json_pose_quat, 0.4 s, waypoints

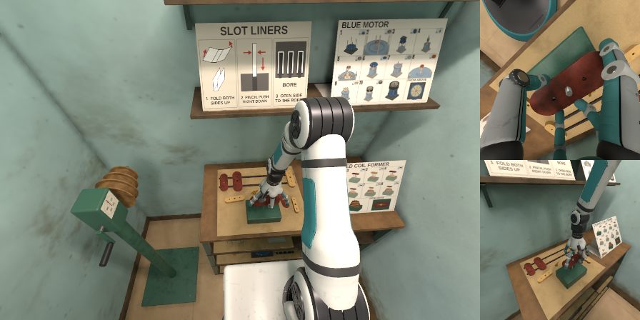R 516 1 956, 0 2 -100, 100 -4 0, 58, tips 0 -39 147, 93 -31 143, 20 28 146, -22 30 146, -89 -29 145. Base. Camera 22 181 1805, 67 -5 -74, -7 -100 0
{"arm": {"position": [0.516, 0.001, 0.956], "rotation": [0.008, -0.721, -0.693, -0.005], "gripper": 0.058, "thumb": [0.000, -0.039, 0.147], "index": [0.093, -0.031, 0.143], "middle": [0.020, 0.028, 0.146], "ring": [-0.022, 0.030, 0.146], "little": [-0.089, -0.029, 0.145]}, "base": [0.000, 0.000, 0.000]}

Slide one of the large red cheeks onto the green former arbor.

{"arm": {"position": [0.515, 0.001, 0.948], "gripper": 0.043, "thumb": [0.000, -0.019, 0.138], "index": [0.089, -0.029, 0.145], "middle": [0.018, 0.010, 0.139], "ring": [-0.016, 0.013, 0.140]}}
